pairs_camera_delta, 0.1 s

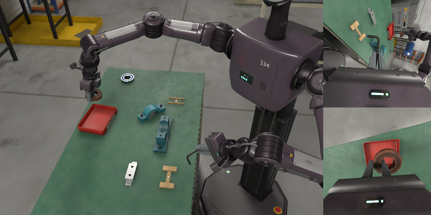R -334 -49 1451, -13 75 65, 29 -60 75, 22. L 138 148 1093, -57 9 82, -42 -88 -20, 6. Base. Camera 1076, -4 -75 -66

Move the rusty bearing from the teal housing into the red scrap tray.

R: position x=+2 y=+30 z=+25 rotation rx=+0.0 ry=-0.3 rz=-0.4 grip=-22 | L: position x=+0 y=+0 z=+0 rotation rx=+0.0 ry=+0.0 rz=+0.1 grip=-6
